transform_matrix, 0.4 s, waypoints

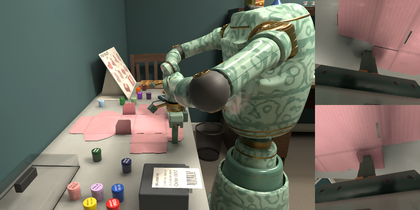R 385 -70 800, -1 19 -98, 4 -98 -19, 0. L 371 176 792, 0 2 -100, 5 -100 -2, 0. Base. Camera 397 953 1207, 5 -94 -33, -100 -4 -1
right matrix: 0.999 0.040 -0.012 0.385 0.041 -0.981 0.191 -0.070 -0.004 -0.191 -0.982 0.800; gripper: 0.000
left matrix: 0.999 0.048 -0.001 0.371 0.048 -0.999 0.015 0.176 0.000 -0.015 -1.000 0.792; gripper: 0.000
base: 0.000 0.000 0.000

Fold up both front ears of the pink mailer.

right matrix: 0.999 0.040 -0.015 0.385 0.042 -0.979 0.198 -0.068 -0.007 -0.198 -0.980 0.795
left matrix: 0.999 0.041 -0.003 0.373 0.040 -0.993 -0.108 0.166 -0.008 0.107 -0.994 0.813
base: 0.000 -0.001 -0.001
